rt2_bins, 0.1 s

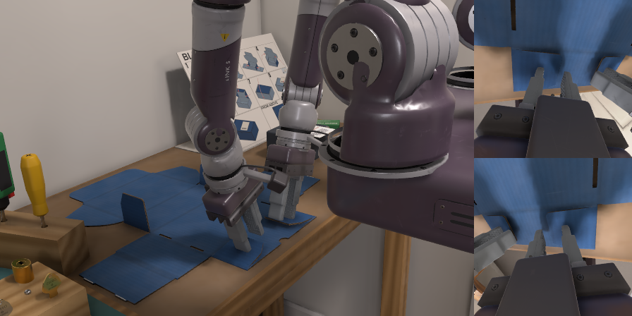R 342 -34 877, -1 33 -94, 0 -94 -33, 29. L 340 72 877, -1 -33 -94, 2 -94 33, 30. Base. Camera -138 663 1300, 60 -72 -35, -78 -63 -5

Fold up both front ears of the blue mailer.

0 129 124 136 128 128 128 175 129 132 136 128 128 128 172 128 128 128
